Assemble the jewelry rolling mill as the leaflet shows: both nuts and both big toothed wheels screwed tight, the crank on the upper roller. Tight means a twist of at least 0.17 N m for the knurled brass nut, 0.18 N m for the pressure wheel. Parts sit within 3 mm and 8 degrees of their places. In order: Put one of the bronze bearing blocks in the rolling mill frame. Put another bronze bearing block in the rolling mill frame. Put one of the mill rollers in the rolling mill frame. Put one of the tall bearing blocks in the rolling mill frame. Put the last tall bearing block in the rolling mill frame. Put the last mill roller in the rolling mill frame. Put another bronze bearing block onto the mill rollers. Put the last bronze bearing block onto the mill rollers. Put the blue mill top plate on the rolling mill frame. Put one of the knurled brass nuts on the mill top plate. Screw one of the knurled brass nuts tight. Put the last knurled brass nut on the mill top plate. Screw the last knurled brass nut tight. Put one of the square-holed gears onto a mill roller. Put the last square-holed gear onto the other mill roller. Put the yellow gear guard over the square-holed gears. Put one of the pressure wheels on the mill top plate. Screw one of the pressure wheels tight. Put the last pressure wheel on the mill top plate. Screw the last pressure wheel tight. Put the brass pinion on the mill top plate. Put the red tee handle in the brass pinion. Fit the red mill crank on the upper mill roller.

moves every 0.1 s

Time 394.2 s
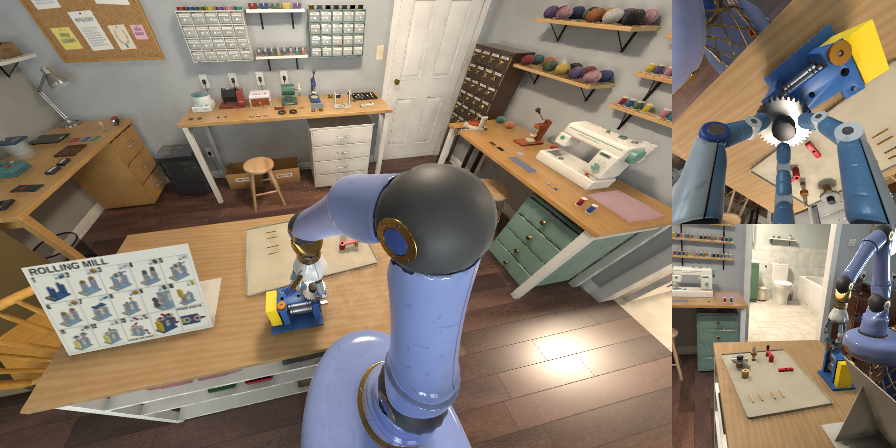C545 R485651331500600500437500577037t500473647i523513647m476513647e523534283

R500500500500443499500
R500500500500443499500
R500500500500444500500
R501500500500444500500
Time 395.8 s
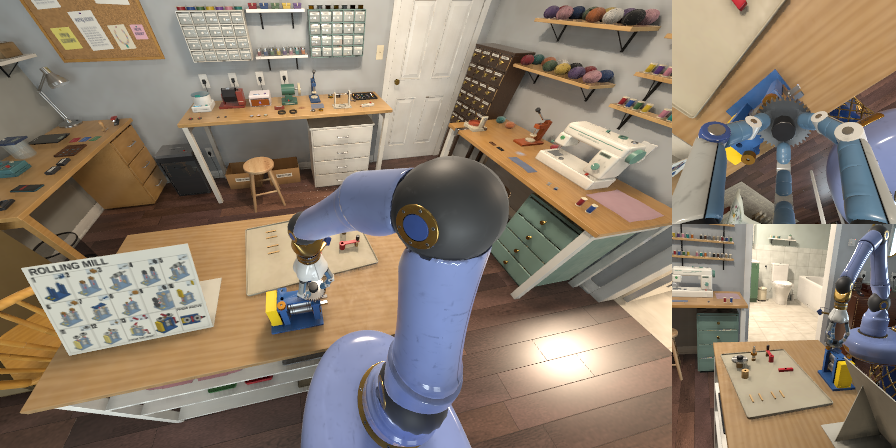C545 R485651331501600500554500416037t500473647i523513647m476513647e528534287

hold
R500500500500500500500t500503500i497498500m504499500
Rt500505500i495497500m505497500
Rt500505500m505497500
Rt500505500i495497500m505497500
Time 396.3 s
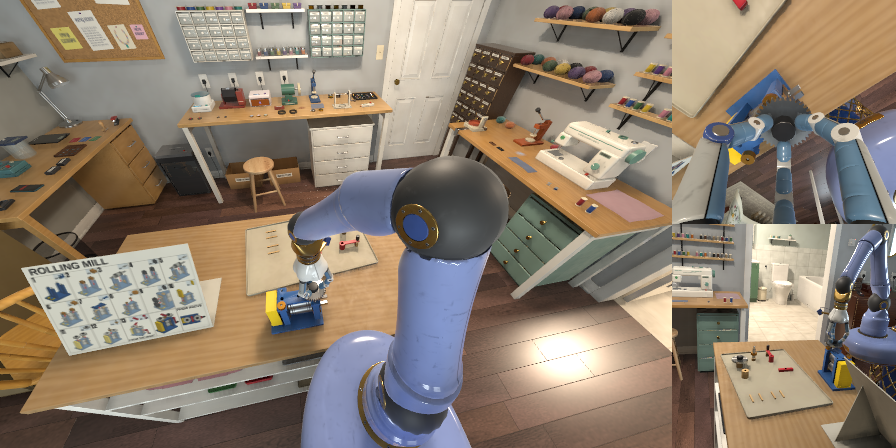C545 R485651331501600500555500416031t500477647i520512647m479512647e528534287

Rt500505500i495497500m505497500
Rt500501499i498499499m502499499
Rt500504498i494497497m507496497
R500500500t500508496i490494494m511494494
R500499500500504500500t500511496i487493493m514492493
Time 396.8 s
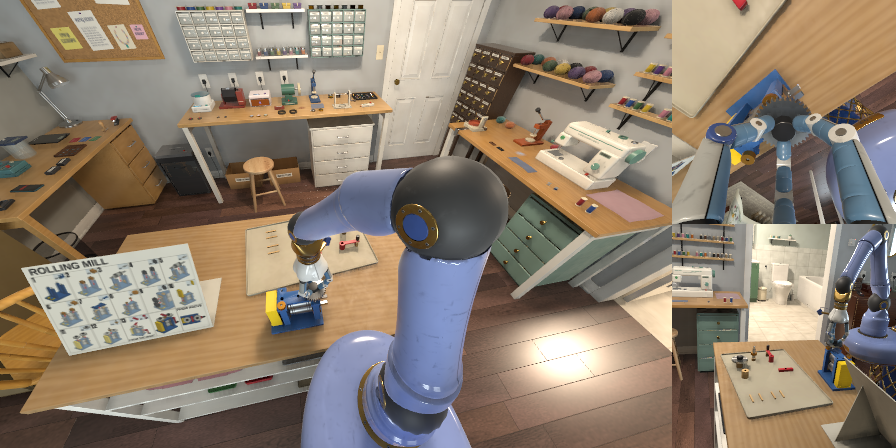C545 R485651331501600500554500416025t500479646i517510646m482510647e528534287

R500499500500523500500t500510496m513493493
R500499500500544500500
R500499500500555500500
R500499500500556500500m512492494
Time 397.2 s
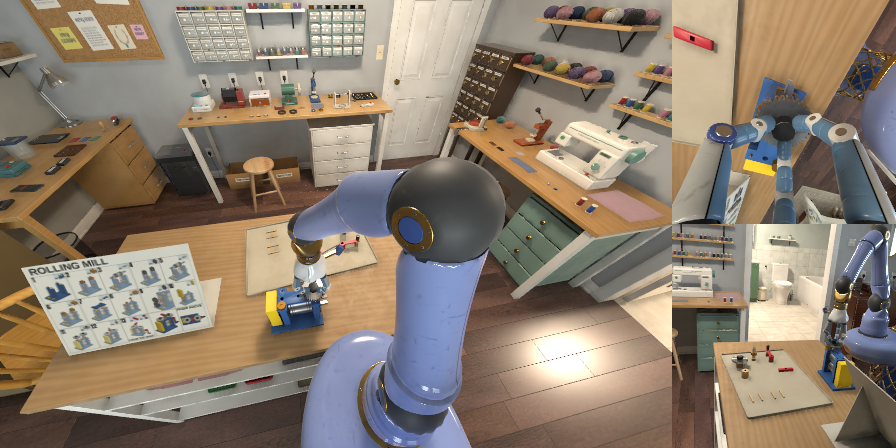C545 R485651331501600500502500400024t500480646i518509646m483511647e527534286

R500499500500556500500
R500499500500556500500
R500499500500556500500
R500499500500556500500
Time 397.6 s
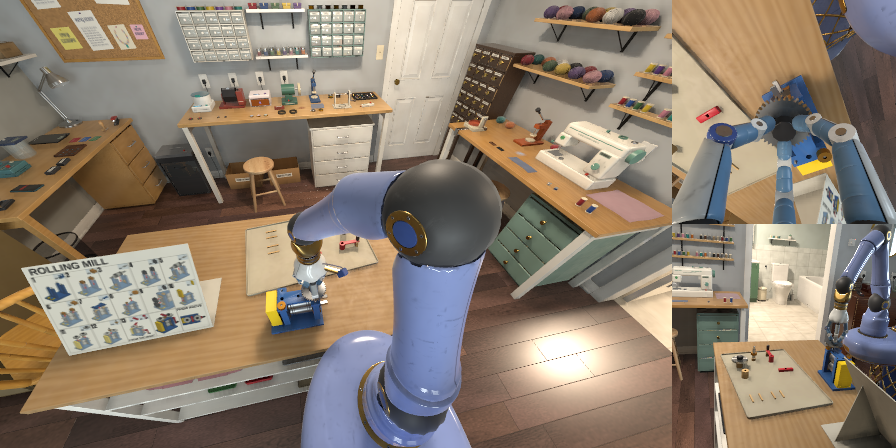C545 R485651331501600500427501432024t500480646i518509646m483510647e525534285

R500499500500556500500
R500499500500556500500
R501499500500556501500
R501499500500556501500m511491494
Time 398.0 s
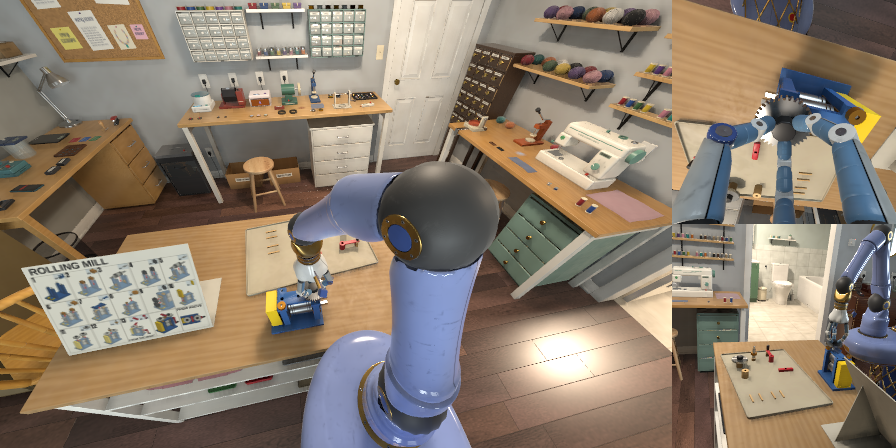C545 R485651331500600500402500519024t500480646i518510646m483511647e524534284

R500499500500556500500
R500499500500556500500
R500499500500556500500
R501499500500556500500
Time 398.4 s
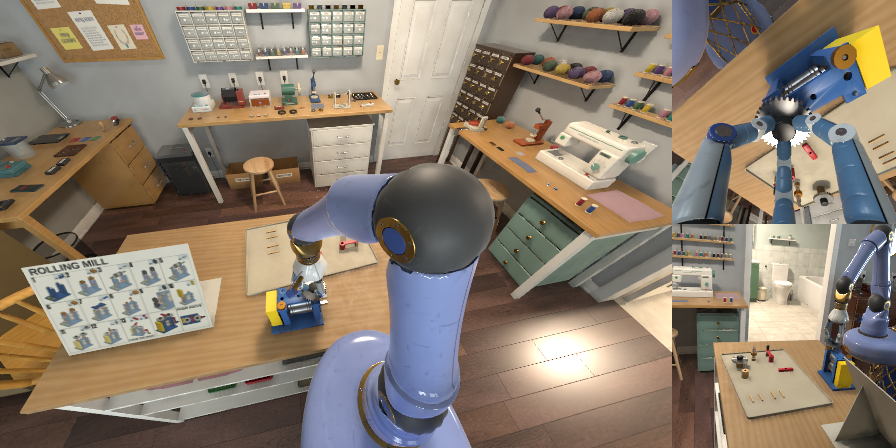C545 R485651331501600500449500586024t500480646i518510646m483510647e523534284

R501499500500556501500
R501499500500556501500
R500499500500556500500i487495494
R500499500500556500500
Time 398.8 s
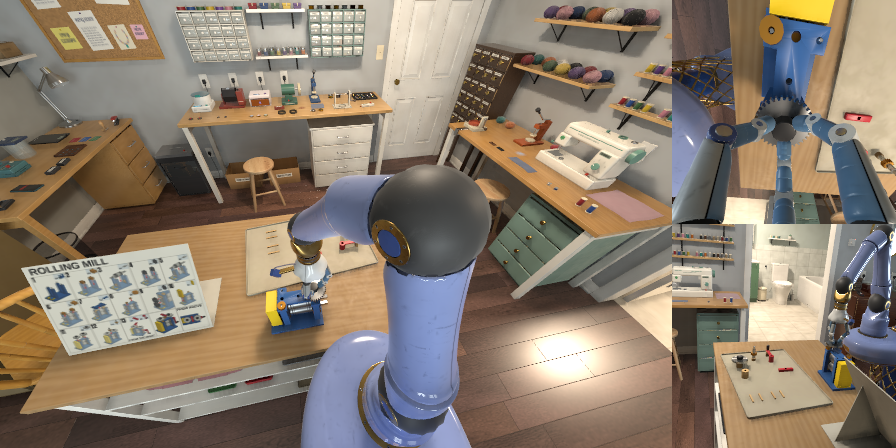C545 R485651331501600500529500596024t500480646i517510646m483510647e522534283

R501499500500557500500
R501499500500557500500
R500499500500556500500
R500499500500555500500
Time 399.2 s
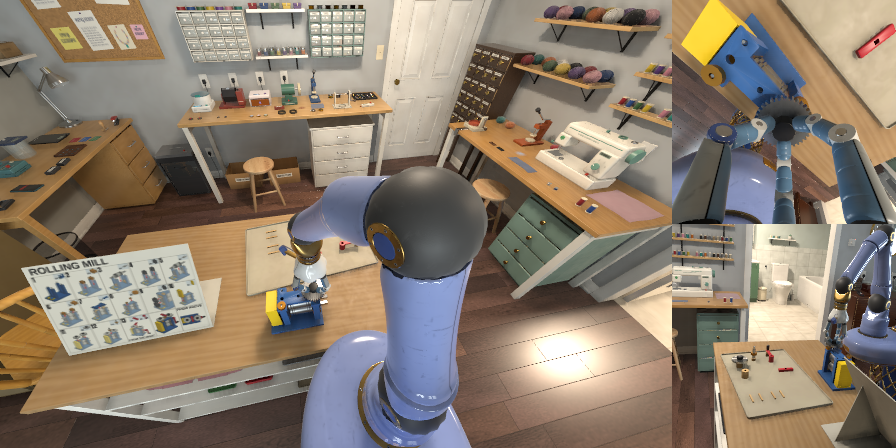C545 R485651331501600500591500541024t500480646i517510646m483510647e521534282

R500499500500556500500
R500499500501556500500
R501499500501556500500
R501499500500552500500
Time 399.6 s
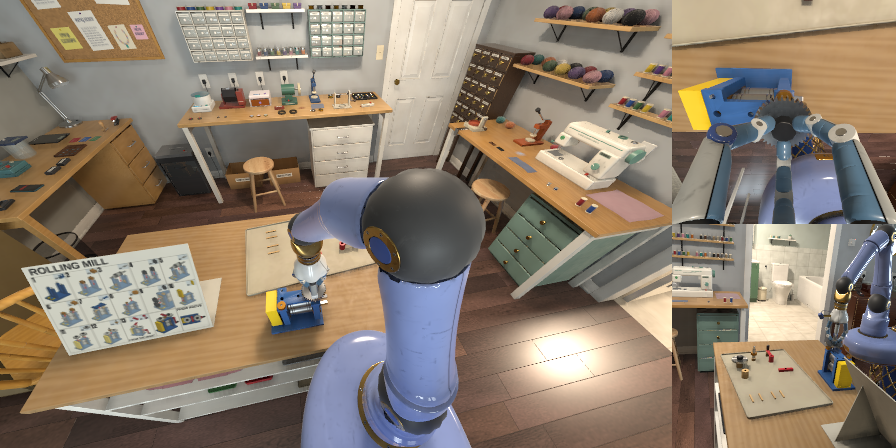C545 R485651331501600500592500460024t500480646i517510646m482510647e520534282

R500499500500533500500
R500499500500512500500
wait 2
Rt500505498i494497497m506495497
Rt500499500i500499500m501500500
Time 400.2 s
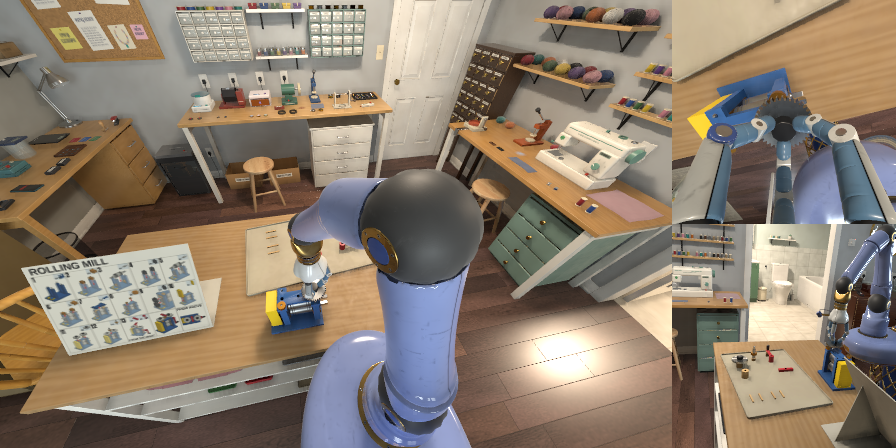C545 R485651331501600500582500443026t500479647i518510647m481510647e520534281

Ri501500500m499500500
Rt500498500i501501500m499501500
Rt500498500i502501500m498501500
Rt500497500i502502500m498501500
Rt500492500i507504500m493504500
Rt500487500i511507500m489507499
Rt500484500i515509500m485509499
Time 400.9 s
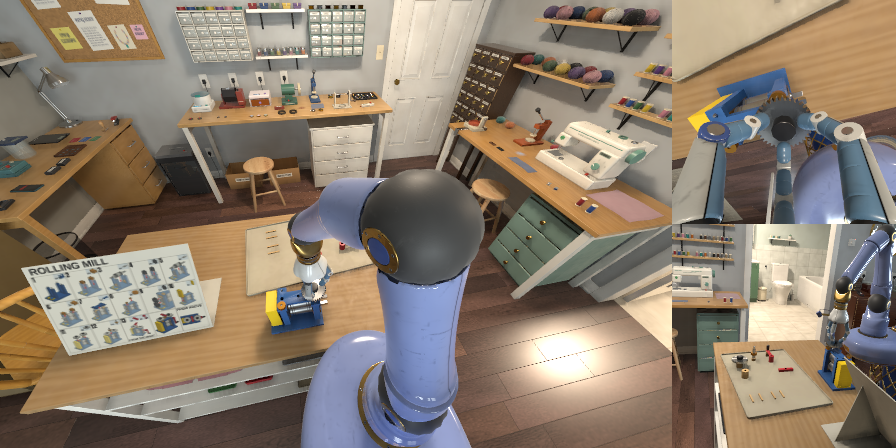C545 R485651331501600500582500443037t500473647i522513647m477513647e520534281

Rt500482500i517510500m484510500
Rt500483500i516509500m484509500
hold
hold
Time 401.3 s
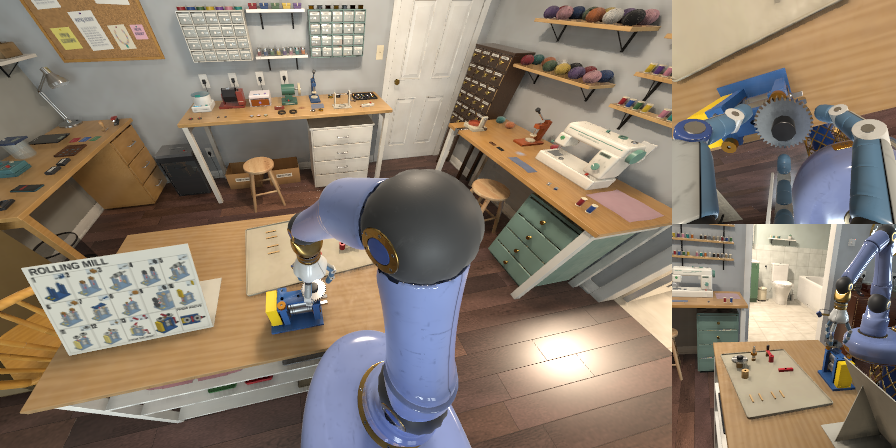C545 R485651331501600500582500443083t500450647i542525647m458525647e520534281

hold
hold
hold
R500500500500489500500
R500500500500469500500
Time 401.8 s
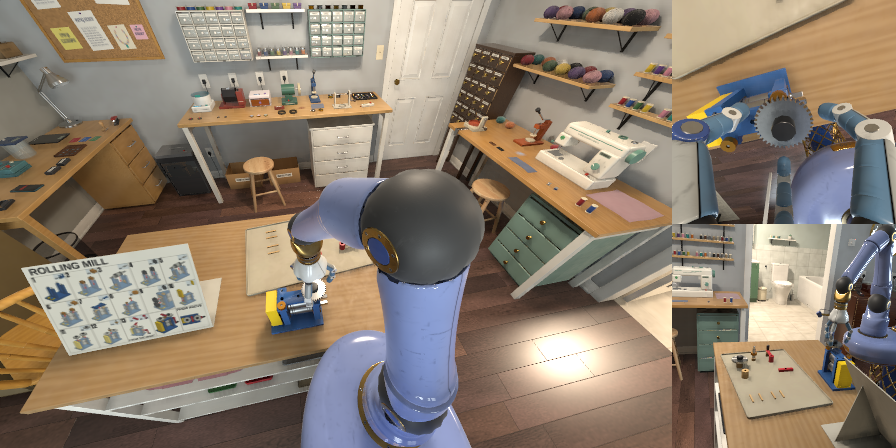C545 R485651331501600500583500445087t500448647i544526647m455526647e520534281

R500499500500455500500
R500499500500450500500
R500500500500450500500
R500500500500450500500
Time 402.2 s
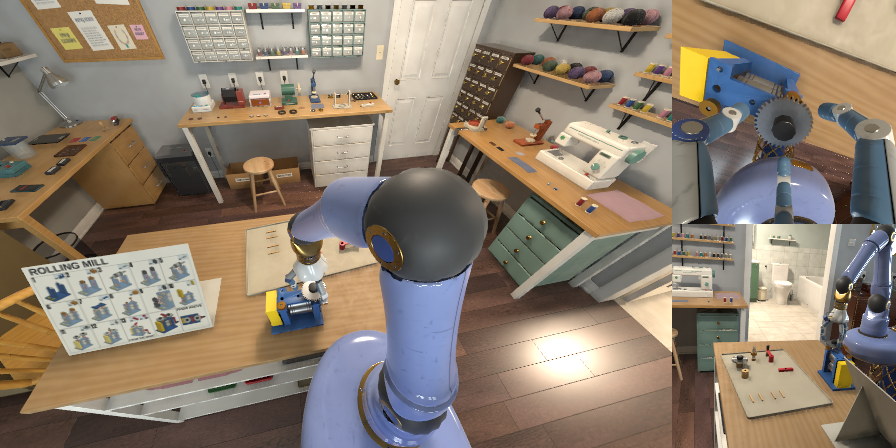C545 R485651331501600500600499507087t500448647i544526647m455526647e521534282

R500500500500450500500
R500500500500450500500
R501500500500450500500
R501500500500450500500
